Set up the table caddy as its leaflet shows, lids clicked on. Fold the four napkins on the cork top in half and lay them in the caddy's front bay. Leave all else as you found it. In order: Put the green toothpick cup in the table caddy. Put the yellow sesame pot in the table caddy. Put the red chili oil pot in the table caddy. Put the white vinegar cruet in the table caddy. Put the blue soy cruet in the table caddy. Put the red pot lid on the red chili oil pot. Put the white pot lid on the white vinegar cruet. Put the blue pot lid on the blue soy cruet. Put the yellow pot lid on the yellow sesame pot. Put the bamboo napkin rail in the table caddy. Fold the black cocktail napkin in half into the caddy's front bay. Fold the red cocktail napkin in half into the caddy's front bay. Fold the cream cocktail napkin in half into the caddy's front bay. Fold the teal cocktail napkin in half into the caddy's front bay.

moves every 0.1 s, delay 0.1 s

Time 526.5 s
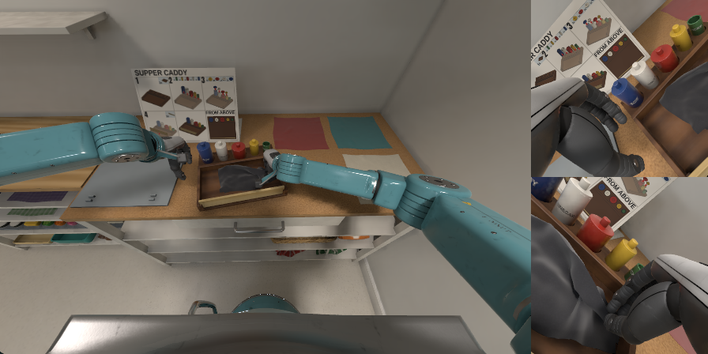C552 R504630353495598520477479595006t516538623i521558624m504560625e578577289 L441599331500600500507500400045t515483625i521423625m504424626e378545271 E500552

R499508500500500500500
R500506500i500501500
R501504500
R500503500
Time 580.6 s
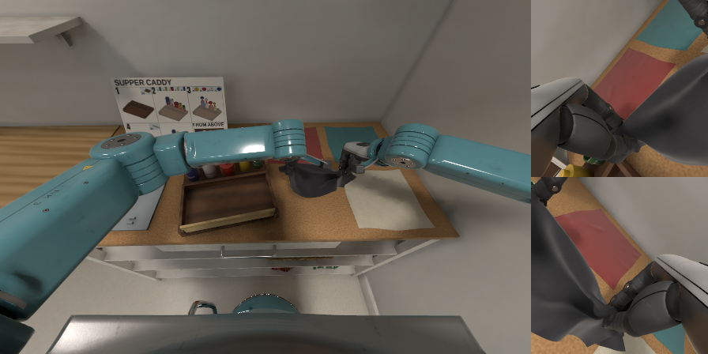C552 R562609336500600501487499599000t515539625i522551626m505551626e623553265 L519606338500600502482502402000t515462626i520448626m507450627e441560300 E500552

R501507501
hold
R500501500
hold
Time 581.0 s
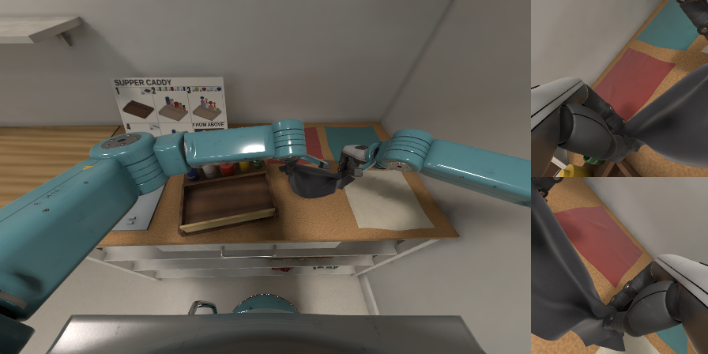C552 R562611336500600501487499599000t515539625i522551626m505551626e622554265 L519606338500600502482502402000t515462626i520448626m507450627e441560300 E500552

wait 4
Rt502520492i498489495m499497497
Rt500496498i500512501m499513500
Rt500478499i499524500m499526501
Rt500472500i500526499m500522500
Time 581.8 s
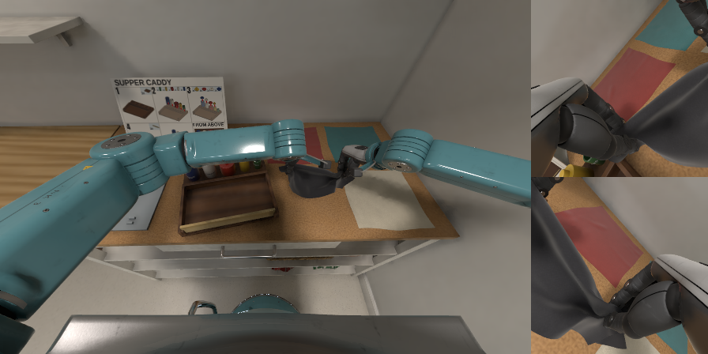C552 R562611336500600501487499599002t515539624i521556626m504557625e622554265 L519606338500600502482502402000t515462626i520448626m507450627e441560300 E500552

Rt500478500i500520499m500516499
Ri500508499m500507499
Rt500498500
hold
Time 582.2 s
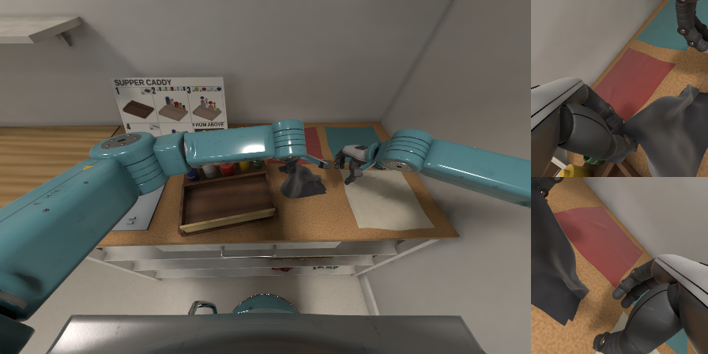C552 R562611336500600501487499599050t515514624i521579625m504578625e622554265 L519606338500600502482502402000t515462626i520448626m507450627e441560300 E500552

hold
hold
hold
hold
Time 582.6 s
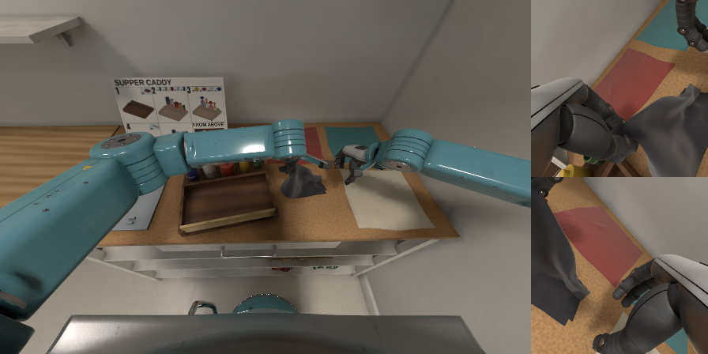C552 R562611336500600501487499599050t515514625i521579625m504579625e622554265 L519606338500600502482502402000t515462626i520448626m507450627e441560300 E500552

hold
hold
hold
hold
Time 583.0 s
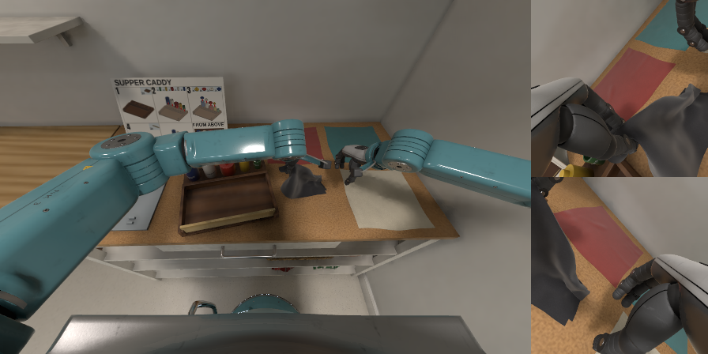C552 R562611336500600501487499599050t515514625i521579625m504579625e622554265 L519606338500600502482502402000t515462626i520448626m507450627e441560300 E500552

hold
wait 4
R502497500
R505493500
R507489500
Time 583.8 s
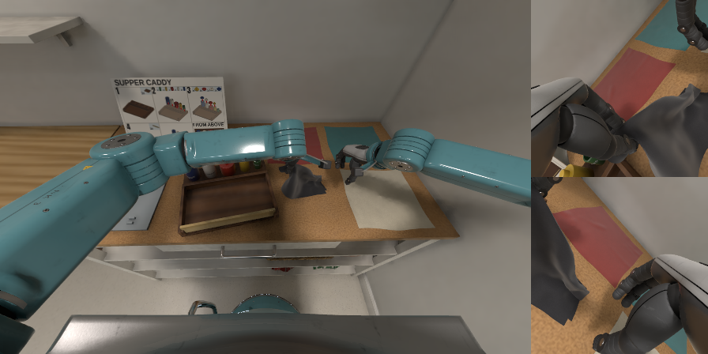C552 R563611336500600501487499599050t515514625i521579625m504579625e622554265 L519607338500600502482502402000t515462626i520448626m507450627e441560300 E500552

R508487500
R507489500
R505492500
hold
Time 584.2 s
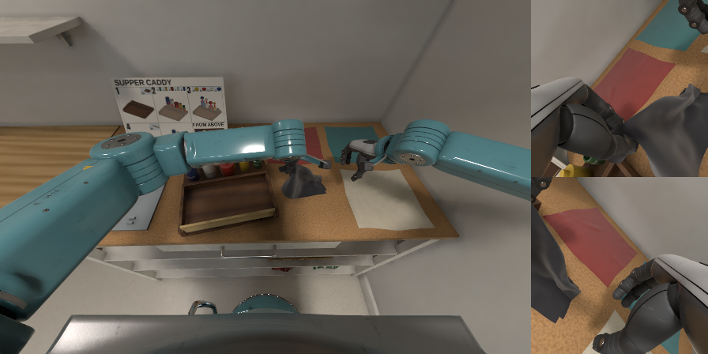C552 R566606336500600501487499599050t515514625i521579625m504579625e624552263 L519606338500600502482502402000t515462626i520448626m507450627e441560300 E500552

hold
R500500500
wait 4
R501500501 L501496500
R502501502 L502492500500501500500
R503503503 L504487501
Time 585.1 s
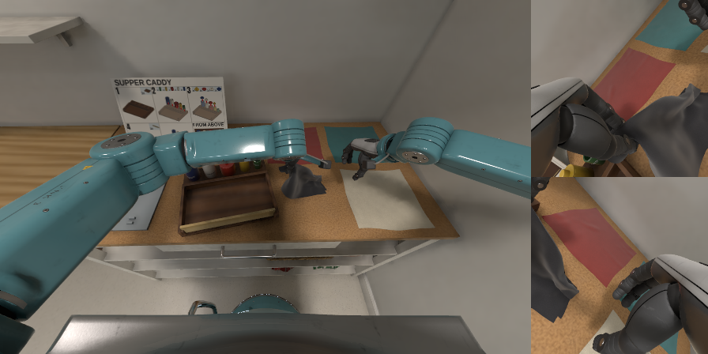C552 R566605336500600501487499599050t515514625i521579625m504579625e624551262 L519606338500600502482502402000t515462626i520448626m507450627e441560300 E500552

R503504503 L506483502500501500500
R504505505 L509478502500502500500
R505505506 L512473502500502500500
R506506506 L515471502500502500500
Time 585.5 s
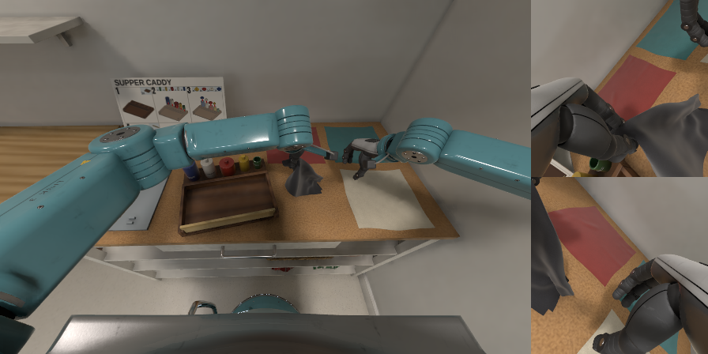C552 R568607337500600501487499599050t515514625i521579625m504579625e624552263 L521599339500600502479502402000t515462626i520448626m507450627e444556301 E500552

R505507506 L517471502500502500500e516476502
R505507507 L518474501500502500500e515470502
R504506506 L516476501500502500500e514470501
R504505505 L514480501e511474499
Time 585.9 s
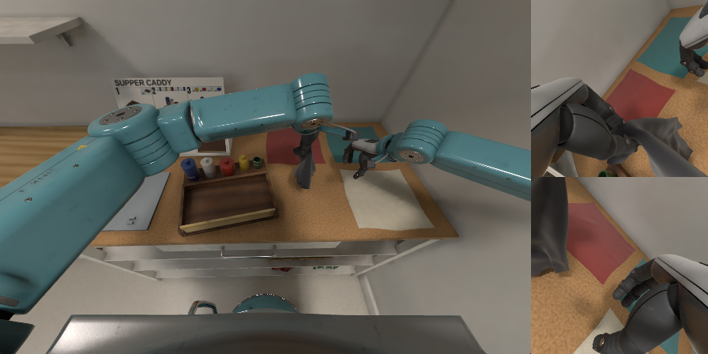C552 R570610340500600501487499599050t515514625i521579625m504579625e624553263 L528587340500600502477502403000t515462626i520448626m507450627e450547302 E500552

R503504504 L511484501500501500500e511477499
R502503503 L507488501e507483499
L504493501e504489499
R500500501 L502496500e501494499
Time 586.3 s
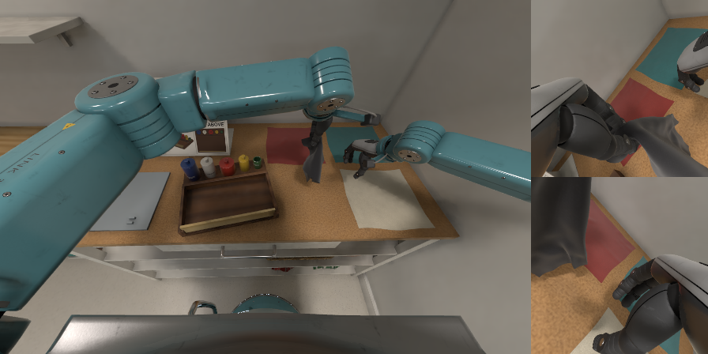C552 R571611342500600501487499599050t515514625i521579625m504579625e623553264 L533579340500600502475502403000t515462626i520448626m507450627e455536301 E500552

Le501498500
hold
hold
hold
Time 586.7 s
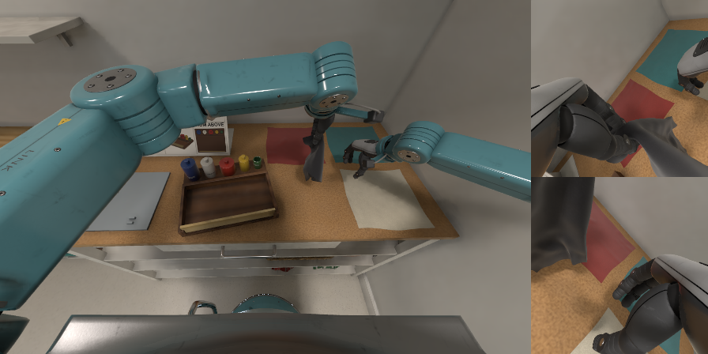C552 R571612342500600501487499599050t515514625i521579625m504579625e623553264 L534579340500600502475502403000t515462626i520448626m507450627e455535301 E500552

L500500500
hold
hold
hold
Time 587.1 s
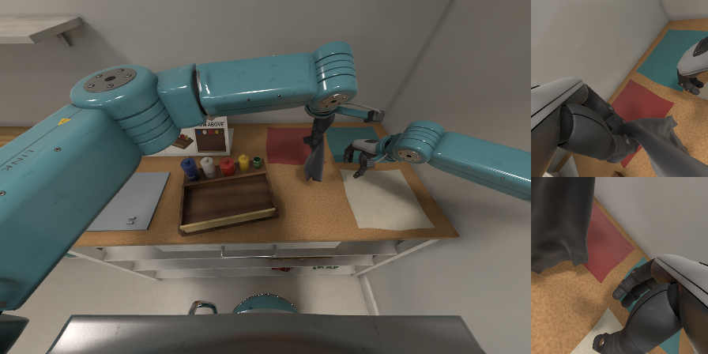C552 R571611342500600501487499599050t515514625i521579625m504579625e623553264 L534579340500600502475502403000t515462626i520448626m507450627e455535301 E500552

hold
hold
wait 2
R499500501 L499502501
R498500501500499500500 L498506501
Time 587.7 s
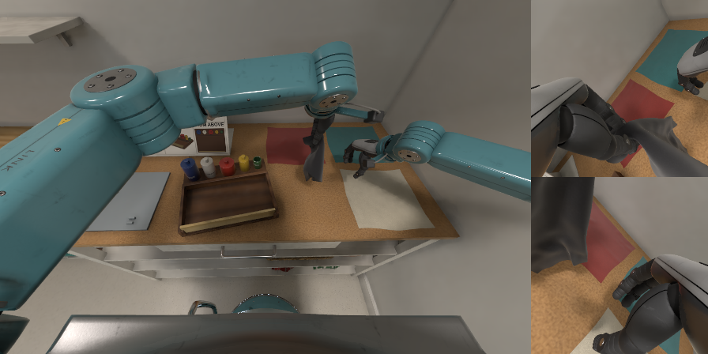C552 R571611342500600501487499599050t515514625i521579625m504579625e623553264 L534579340500600502475502403000t515462626i520448626m507450627e455536301 E500552

R497500502500498500500 L496510501
R496500503500497500500 L495513502
R495500504500496500500 L493516502
R494501505500496500500 L490519502
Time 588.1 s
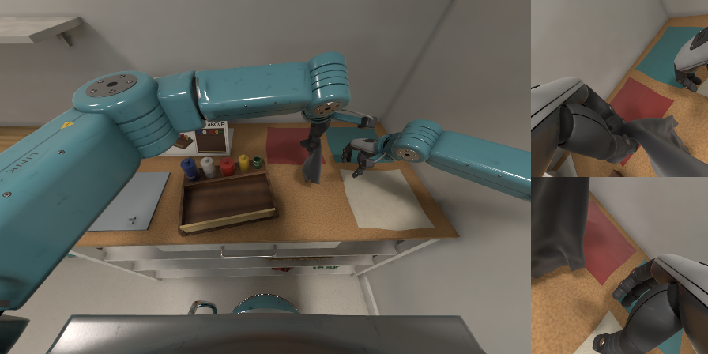C552 R570611343500600501484499599050t515514625i521579625m504579625e623553265 L532583341500600502475502403000t515462626i520448626m507450627e454538301 E500552

R493502506500496500500 L487521503
R492503506500495500500 L484522504500498500500
R492503505500495500500 L482521504500497500500
R492503505500496500500 L482520503500497500500e485507501
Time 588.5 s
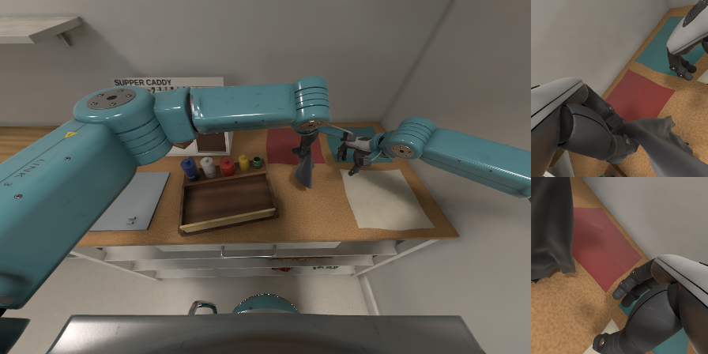C552 R567612345500600501478499597050t515514625i521579625m504579625e621554267 L527591342500600502476502403000t515462626i520448626m507450627e449543302 E500552

R492503505500497500500 L483518503
R493503505500497500500 L485515503500498500500
R495502504500497500500 L487513503499498500500
R496501503 L490511502499498500500
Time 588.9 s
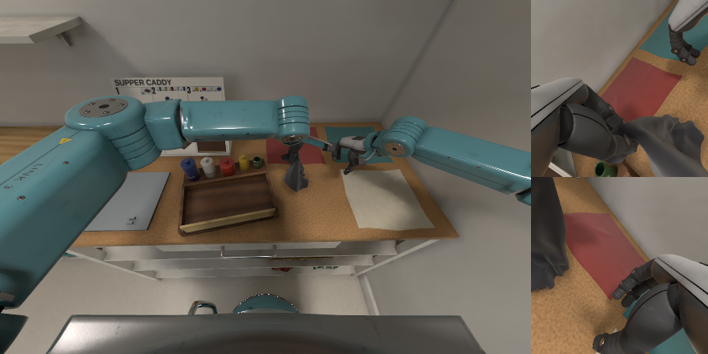C552 R564614348500600500472500596050t515514625i521579625m504579625e618555270 L519600343500600502480502402000t515462626i520448626m507450627e442547302 E500552

R497501502500499500500e499497502 L493507501500499500500
L495504501
hold
hold
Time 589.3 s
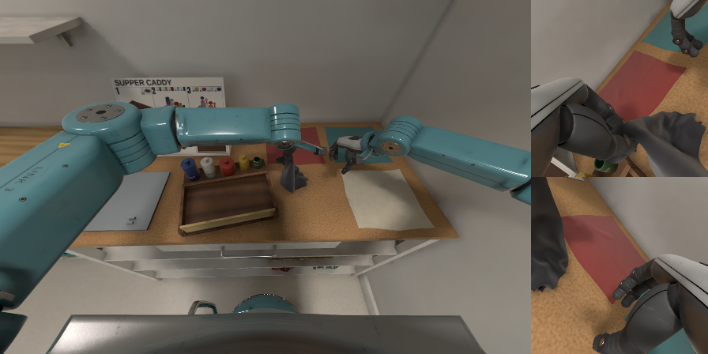C552 R563614349500600500470500596050t515514625i521579625m504579625e618555271 L516603344501600502481502402000t515462626i520448626m507450627e440548302 E500552

hold
hold
hold
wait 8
R500500500500499501500 L500498500
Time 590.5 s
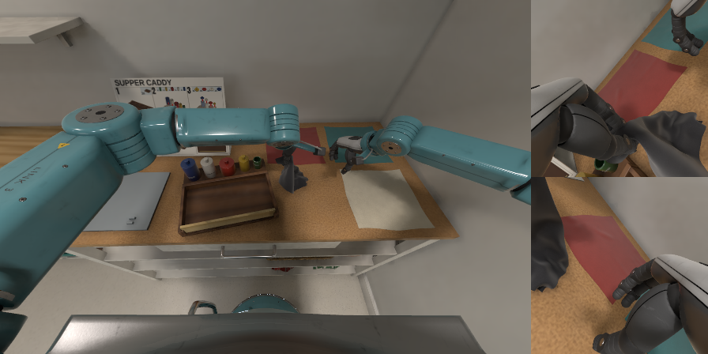C552 R563614349500600500471500596050t515514625i521579625m504579625e618555271 L516603344500600502481502402000t515462626i520448626m507450627e440548302 E500552

R500500501500499503500 L501496500500501500500
R501499501499499504500 L502492499500502500500
R502499501498499505500 L502489499500504500500
R502498501497499507500 L503486499500505500500
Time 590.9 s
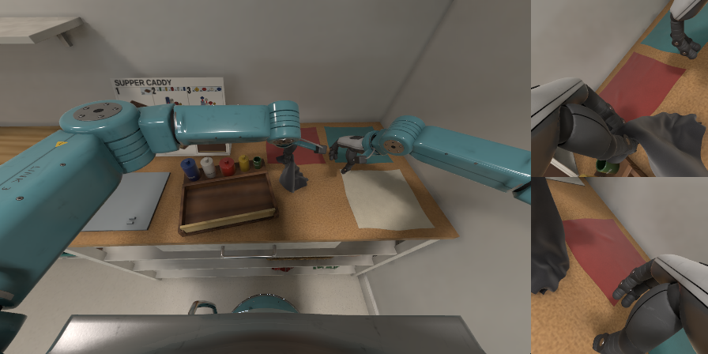C552 R563614349496600499469499595050t515514625i521579625m504579625e618555271 L517600344500600502479502402000t515462626i520448626m507450627e440547302 E500552

R503498501497499509500 L503483499500505500500
R503498502497499510500 L504481499500506500500
R503498502496499511500 L505480499500506500500
R502498502496498511500 L507479498500507500500
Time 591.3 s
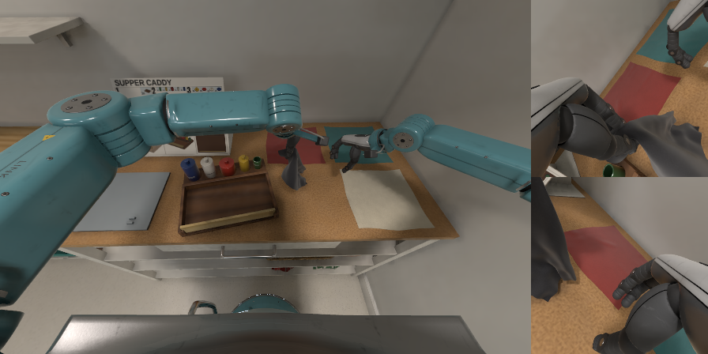C552 R563613349480598494468500595050t515514625i521579625m504579625e619555269 L519592343501600502470502405000t515462626i520448626m507450627e439543303 E500552

R502498502496498511500 L507480498500507500500e500487500
R502498502496499511500 L508480498500507500500
R502498502496499511500 L508481498500507500500
R502499502496498510500 L508482498500507500500
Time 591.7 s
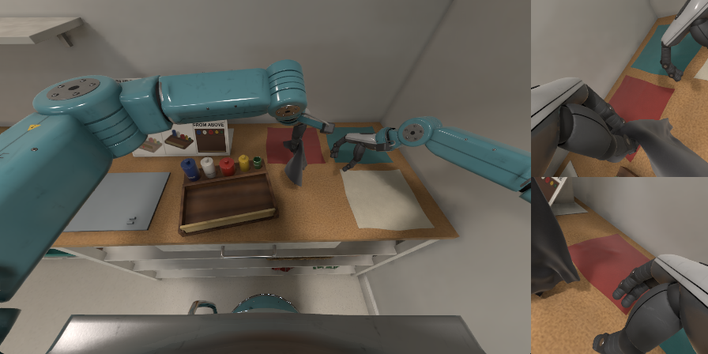C552 R564612350467594488466500594050t515514625i521579625m504579625e619556269 L522585343501600502461502408000t514462626i520448626m507450627e439539303 E500552

R501499502497498509500 L507484498500506500500
R501499502498499507500 L506487498500505500500
R501499502498500506500 L504490499500503500500
R501500501498500504500 L503493499500502500500
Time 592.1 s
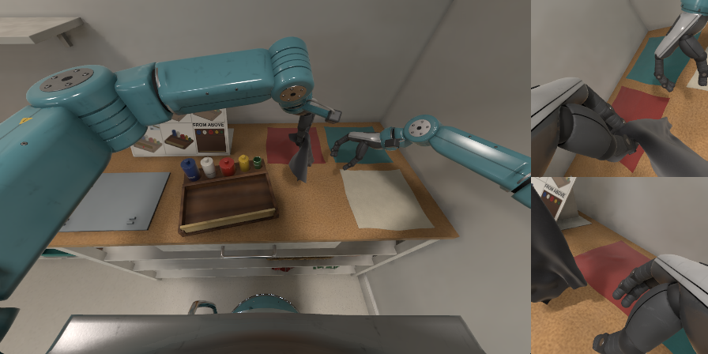C552 R564611351456588484464499593050t515514625i521579625m504579625e618559269 L524578342501600502454502411000t514462626i520448626m507450627e441536303 E500552

R500500500499500502500 L502496500500502500500
L501498500
hold
hold
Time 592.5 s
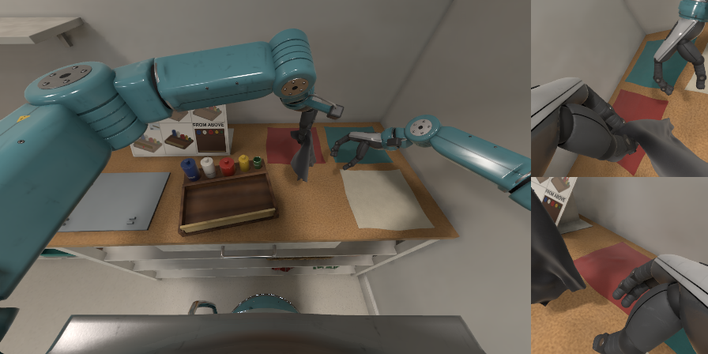C552 R564611351453587483464499593050t515514625i521579625m504579625e618560269 L525577342501600502452502412000t514462626i520448626m507450627e441535303 E500552

hold
hold
hold
hold
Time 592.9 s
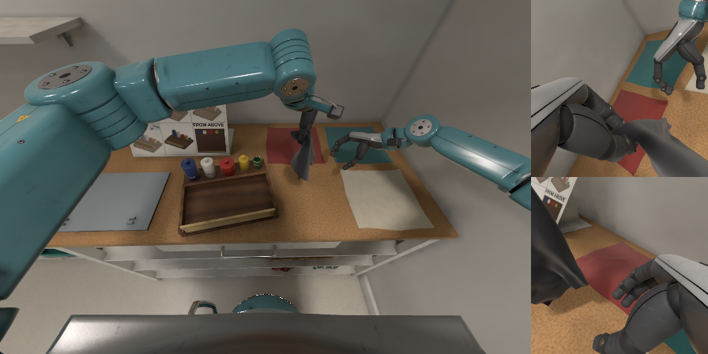C552 R564611351454587483464499593050t515514625i521579625m504579625e618560269 L525577342501600502452502412000t514462626i520448626m507450627e441535303 E500552

hold
hold
hold
hold
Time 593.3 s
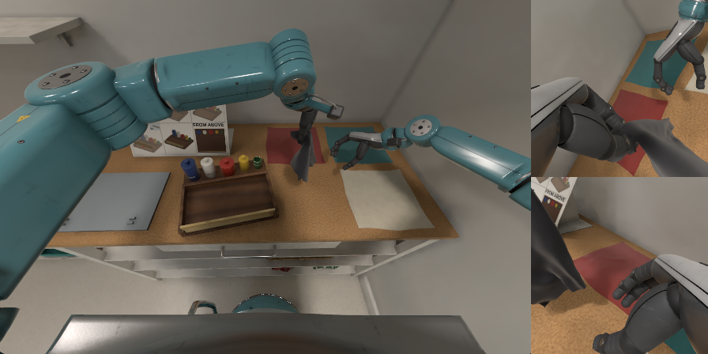C552 R564611351454587483464499593050t515514625i521579625m504579625e618560269 L525577342501600502452502412000t514462626i520448626m507450627e441535303 E500552

hold
hold
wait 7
R498499501499498501500
R495498503499497502500
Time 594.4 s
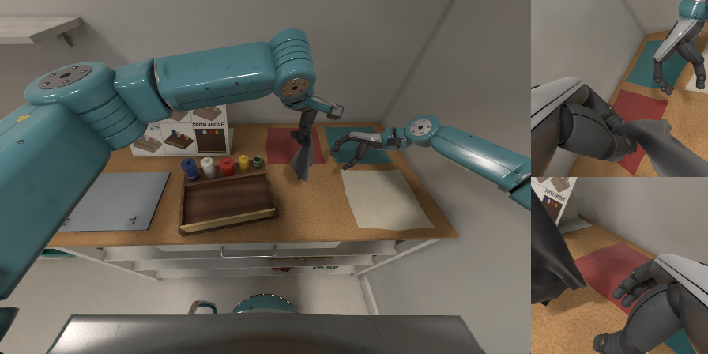C552 R564611351454587483464499593050t515514625i521579625m504579625e618560269 L525577342501600502452502412000t514462626i520448626m507450627e441535303 E500552

R491496505499496502500
R487495506499494502500
R484494507498492503500
R481493508497491504500
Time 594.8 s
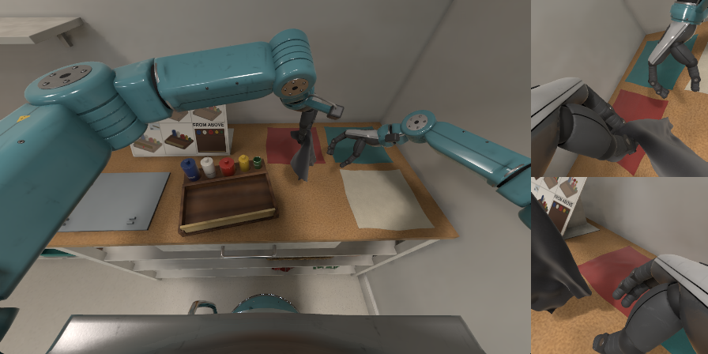C552 R560610352452585478458499591050t515514625i521579625m504579625e614561273 L525577342501600502452502412000t514462626i520448626m507450627e441535303 E500552

R477492509497489505500
R475493508497488505500
R474495504497490504500
R474497500497492503500e481499514
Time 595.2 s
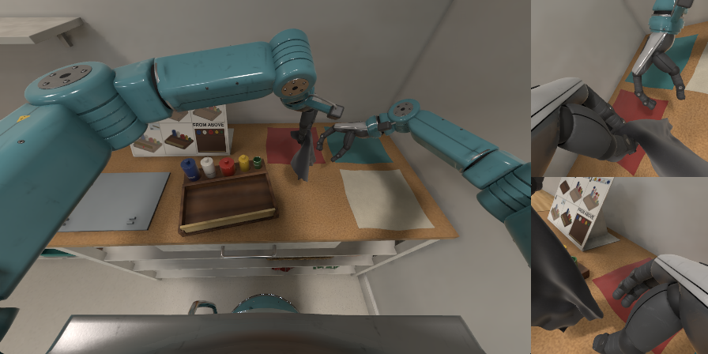C552 R551606355451581467444500583050t515514625i521579625m504579625e604562283 L525577342501600502452502412000t514462626i520448626m507450627e441535303 E500552

R476500495498495503500e490500507
R480503491499497502500
R485504490499499501500
R488503492499499501500
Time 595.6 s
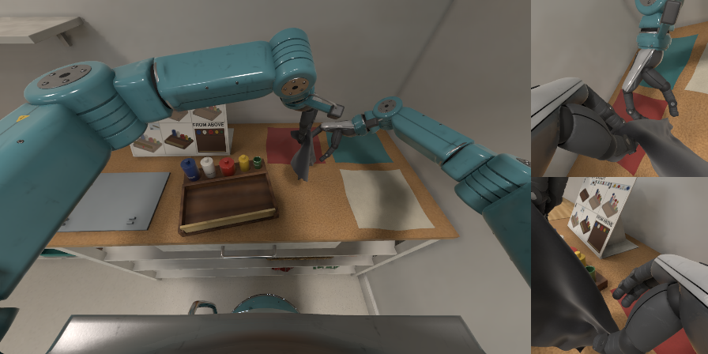C552 R540606353451577460437500578050t515514625i521579625m504579625e599563286 L525577342501600502452502412000t514462626i520448626m507450627e441535303 E500552

R492502495
R495502497
R498501498
hold
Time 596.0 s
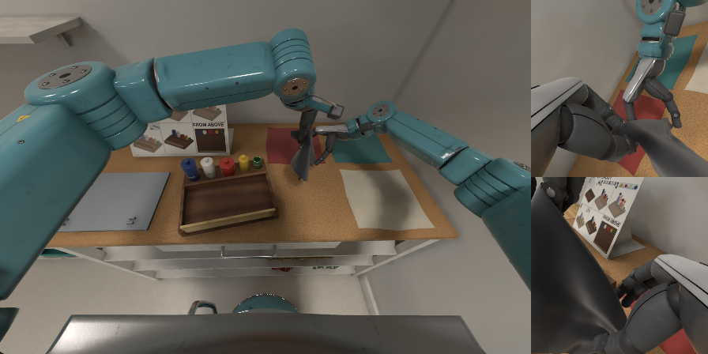C552 R537607351450577459436500577050t515514625i521579625m504579625e599564286 L525577342501600502452502412000t514462626i520448626m507450627e441535303 E500552

hold
hold
Rt500506500i500495500m500495500
hold
Rt500506500i500495500m500495500
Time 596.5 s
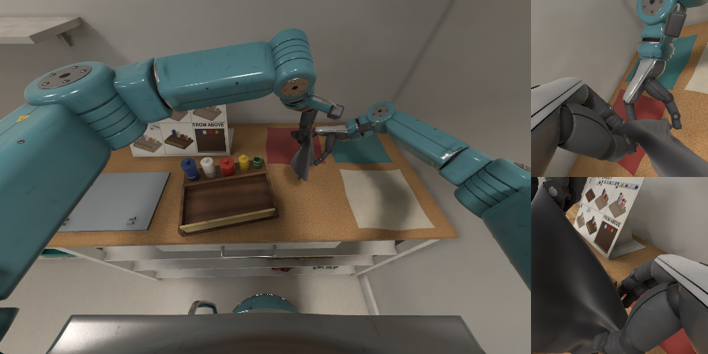C552 R537607351450577459437500577045t515517625i521577625m504577625e599564285 L525577342501600502452502412000t514462626i520448626m507450627e441535303 E500552

Rt500505500i500495500m500495500
Rt500505500i500495500m500495500
Rt500505500i500495500m500495500
Rt500505500i500495500m500495500
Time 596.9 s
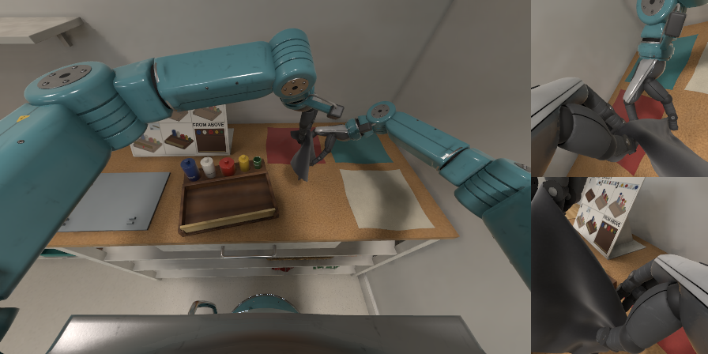C552 R537607351450577459437500577031t515524625i521570625m504570625e599564285 L525577342501600502452502412000t514462626i520448626m507450627e441535303 E500552

Rt500505500i500495500m500495500
Rt500505500i500495500m500495500
Rt500506500i500495500m500495500
Rt500505500i500495500m500495500
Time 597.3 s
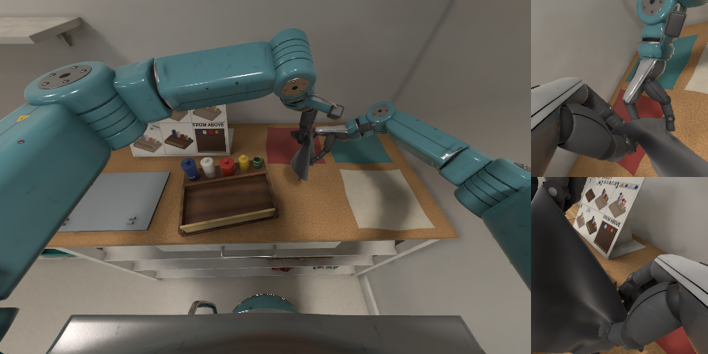C552 R537607351450577459437500577021t515529625i521564625m504564625e599564285 L525577342501600502452502412000t514462626i520448626m507450627e441535303 E500552

Rt500506500i500495500m500495500
Rt500506500i500495500m500495500
Rt500506500i500495500m500495500
Rt500506500i500495500m500494500
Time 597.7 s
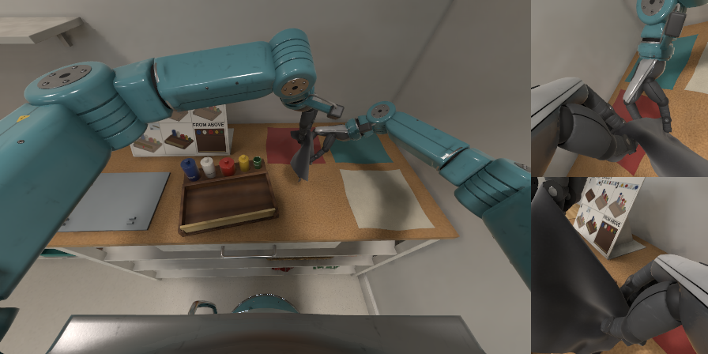C552 R537607351450577459437500577006t516537625i521558625m504557626e599564285 L525577342501600502452502412000t514462626i520448626m507450627e441535303 E500552

Rt499506500i500495500m500494500
Rt499507500i500494500m500494500
Rt500507500i500494500m500494500
Rt500507499i500493498m500494499
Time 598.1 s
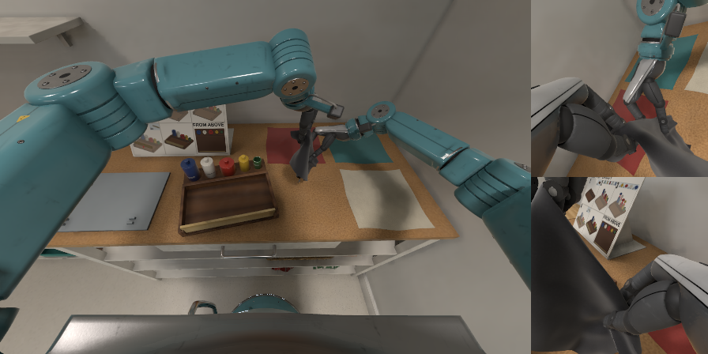C552 R537607351450577459437500577000t515541626i521554626m504552626e599564285 L525577342501600502452502412000t514462626i520448626m507450627e441535303 E500552

Rt501511497i499491497m501494498
Rt502522492i498486494m501492496
Rt503532487i497480491m501490494
Rt503535485i497479490m501489494
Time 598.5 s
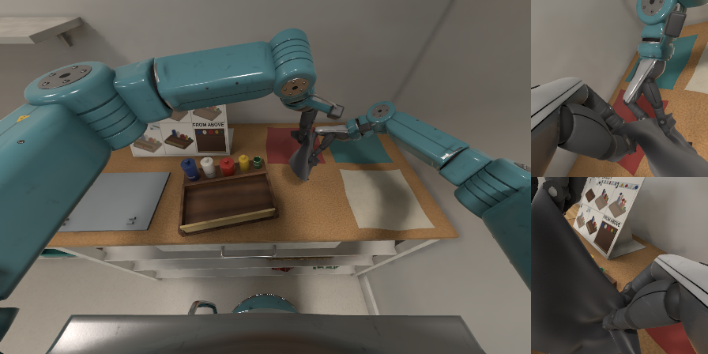C552 R537607351450577459437500577000t515540626i521551626m504549626e599564285 L525577342501600502452502412000t514462626i520448626m507450627e441535303 E500552

R499501500
hold
hold
hold
